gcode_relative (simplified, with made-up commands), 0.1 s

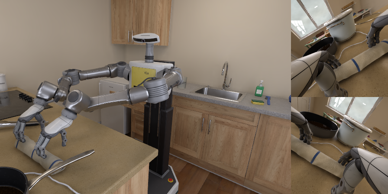R 816 -123 967, 1 13 -99, 100 4 1, 77, tips 11 5 134, 25 98 136, 7 98 135, -11 98 132. L 809 48 966, 2 -13 -99, -100 -5 -2, 78, tips 11 -4 134, 25 -98 136, 7 -98 135, -11 -98 131. Base. Camera 1099 744 1400, -77 -57 -28, -60 80 4

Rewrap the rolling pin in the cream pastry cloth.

T1 G91 G1 X0.0 Y0.0 Z0.0 A0.0 B0.0 C0.0 S77.5
T2 G91 G1 X0.0 Y0.0 Z0.0 A0.0 B0.0 C0.0 S77.8
